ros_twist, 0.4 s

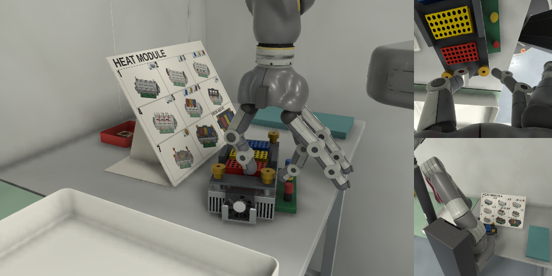R 265 250 101, 0 0 -100, -93 -36 0, 37, tips 0 -31 176, 30 124 157, 0 29 178, -30 125 157. Base. Camera -67 699 361, 69 -64 -35, -68 -73 0

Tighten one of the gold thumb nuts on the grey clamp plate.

twist: {linear: {x: 0.000, y: -0.001, z: 0.044}, angular: {x: 0.00, y: 0.00, z: 0.00}}
gripper: {position: 0.037}
thumb: {thumb_x: 0.000, thumb_y: 0.000, thumb_z: 0.000}
index: {index_x: 0.000, index_y: 0.000, index_z: 0.000}
middle: {middle_x: 0.000, middle_y: 0.000, middle_z: 0.000}
ring: {ring_x: 0.000, ring_y: 0.000, ring_z: 0.000}
cmd_vel: {linear: {x: 0.000, y: 0.000}, angular: {z: 0.000}}
